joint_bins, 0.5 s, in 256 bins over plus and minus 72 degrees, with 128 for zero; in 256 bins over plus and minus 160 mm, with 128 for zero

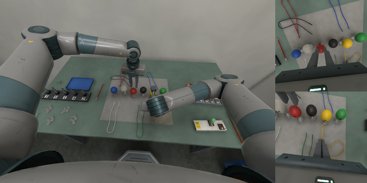R joints 68 22 -100 137 -140 105 115, 442 -62 55, 43 -2 -90, -5 -100 0, 3. L joints 91 23 -103 101 -92 78 74, 578 60 112, 0 1 -100, -8 -100 0, 24. Torso joints 732. Base. Camera 130 5 647, 60 4 -80, 7 -100 0

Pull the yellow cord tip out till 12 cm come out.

129 128 127 128 129 127 129 0 128 128 128 128 128 128 128 48 127 128 128 128
